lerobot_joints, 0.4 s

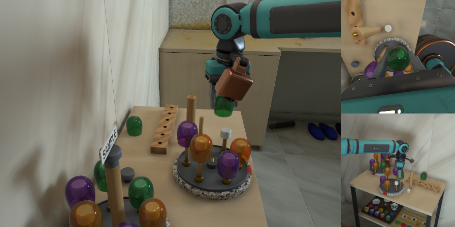R joints 39 -3 103 0 80 -142, 500 -359 961, 0 0 -100, -97 -22 0, 56. Camera 620 372 1316, 4 -88 -47, -100 -4 0
{"j1.pos": 39.2, "j2.pos": -2.7, "j3.pos": 102.6, "j4.pos": -0.1, "j5.pos": 79.8, "j6.pos": -142.1, "grip.pos": 51}

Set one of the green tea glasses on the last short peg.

{"j1.pos": 37.7, "j2.pos": -4.8, "j3.pos": 107.8, "j4.pos": 0.3, "j5.pos": 76.9, "j6.pos": -146.6, "grip.pos": 49}
